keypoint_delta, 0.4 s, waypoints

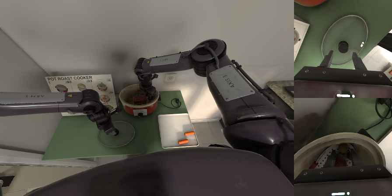R 16 592 445, 13 99 6, 76 -6 -65, 41. L -211 591 197, 0 100 0, 55 0 -84, 56. Base. Head -12 54. Camera 696, 0 81 59, 100 0 0

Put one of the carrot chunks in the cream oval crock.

R501422483464502516531498482 L500500500499500499499500499 B500500500 E501500
